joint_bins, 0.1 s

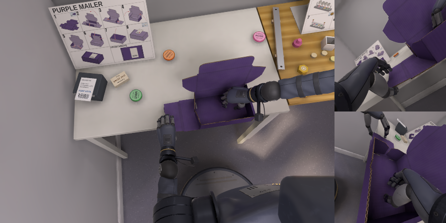R joints 86 32 -127 101 56 -17 28, 469 -49 837, 0 1 -100, 42 91 1, 28, tips 16 26 124, 21 69 125, 4 70 125, -13 70 121, -28 72 109. L joints -32 13 -3 120 -17 -12 27, 418 228 840, 62 -3 -79, -78 5 -62, 50, tips 15 -14 125, 21 -79 125, 4 -80 126, -13 -80 122, -27 -81 109. Torso joints 751. Base. Camera 137 198 1772, 35 4 -94, -11 -99 -8

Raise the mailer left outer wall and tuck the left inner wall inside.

128 128 128 128 129 129 128 92 128 128 128 128 128 128 128 128 128 128 128 128 128 128 128 129 128 127 137 128 117 127 132 128 128 128 128 128 128 128 128 128 128 128 128 128 128 128 128 128 128 128
